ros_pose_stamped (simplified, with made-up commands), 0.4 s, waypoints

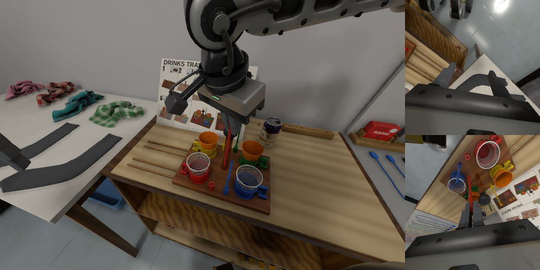R 351 -138 247, 17 -31 -94, 88 48 0, 5. L 345 300 242, 0 0 -100, 0 100 0, 75. Base. Head -13 41. Camera 122 -18 444, 73 -16 -66, -22 -98 0
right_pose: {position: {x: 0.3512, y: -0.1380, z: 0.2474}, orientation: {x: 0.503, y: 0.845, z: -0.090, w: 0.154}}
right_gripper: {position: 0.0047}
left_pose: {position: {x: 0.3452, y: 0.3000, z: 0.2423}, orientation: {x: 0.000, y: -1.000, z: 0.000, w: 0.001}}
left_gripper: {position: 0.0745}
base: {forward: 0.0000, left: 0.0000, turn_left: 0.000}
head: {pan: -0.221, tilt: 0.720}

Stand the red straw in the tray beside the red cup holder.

right_pose: {position: {x: 0.3413, y: -0.1065, z: 0.2085}, orientation: {x: 0.504, y: 0.846, z: -0.087, w: 0.150}}
right_gripper: {position: 0.0000}
left_pose: {position: {x: 0.3450, y: 0.3000, z: 0.2428}, orientation: {x: 0.000, y: -1.000, z: 0.001, w: 0.001}}
